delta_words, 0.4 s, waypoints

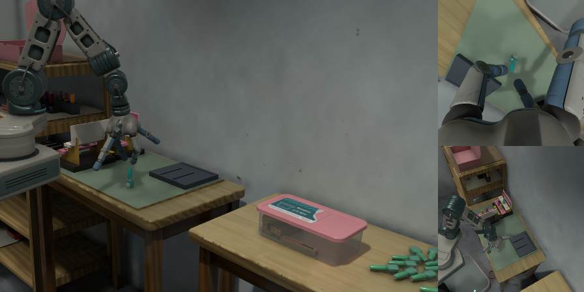R -280 518 1587, 12 98 13, -72 -1 69, 25, tips 0 -22 158, 124 0 138, 0 22 157, -124 0 138. Camera 635, 1 28 96, 100 -4 0

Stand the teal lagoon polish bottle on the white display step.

R right 2 down 42 away 3 tipaway 0 open 1t500500500i500500500m500500500r500500500
